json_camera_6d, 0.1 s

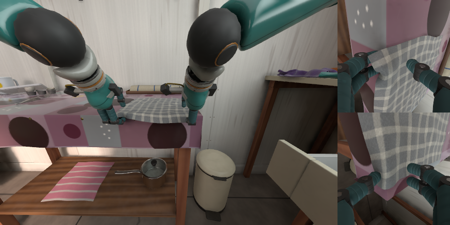R 65 -3 376, 1 43 90, 0 -90 43, 39, tips 0 -28 146, 12 28 147, -12 27 147. L -161 -5 376, 2 43 90, 2 -90 43, 39, tips 0 28 146, 12 -27 147, -12 -28 147. Base. Head 0 20. Camera 939, 0 -94 -34
{"right": {"position": [0.065, -0.003, 0.376], "rotation": [-1.000, 0.008, 0.006, -0.005, -0.903, 0.429], "gripper": 0.039, "thumb": [0.000, -0.028, 0.146], "index": [0.012, 0.028, 0.147], "middle": [-0.012, 0.027, 0.147]}, "left": {"position": [-0.161, -0.005, 0.376], "rotation": [-1.000, -0.010, 0.027, 0.021, -0.904, 0.426], "gripper": 0.039, "thumb": [0.000, 0.028, 0.146], "index": [0.012, -0.027, 0.147], "middle": [-0.012, -0.028, 0.147]}, "base": [0.000, 0.000, 0.000], "head": [0.001, 0.352]}

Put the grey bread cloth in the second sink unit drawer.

{"right": {"position": [0.064, -0.008, 0.372], "rotation": [-1.000, 0.009, 0.005, -0.006, -0.904, 0.428], "gripper": 0.029, "thumb": [0.000, -0.023, 0.146], "index": [0.012, 0.022, 0.147], "middle": [-0.012, 0.022, 0.147]}, "left": {"position": [-0.161, -0.009, 0.374], "rotation": [-1.000, -0.010, 0.026, 0.020, -0.904, 0.426], "gripper": 0.029, "thumb": [0.000, 0.022, 0.146], "index": [0.012, -0.021, 0.147], "middle": [-0.012, -0.023, 0.147]}, "base": [0.000, 0.000, 0.000], "head": [0.001, 0.352]}
